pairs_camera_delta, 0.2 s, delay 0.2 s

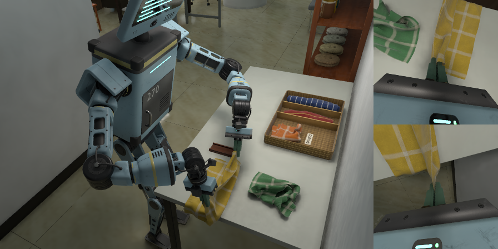R 73 293 1141, 25 82 51, 85 6 -52, 2. L 225 133 1365, -8 100 4, -90 -9 43, 2. Base. Camera 1825, -7 -80 -60

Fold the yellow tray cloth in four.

R: position x=-27 y=+8 z=+27 rotation rx=-0.8 ry=+1.2 rz=-1.5 grip=-2 | L: position x=-27 y=+1 z=+24 rotation rx=+0.0 ry=+0.2 rz=-1.7 grip=-2 | base forward=+0 left=+0 turn_left=+0.0
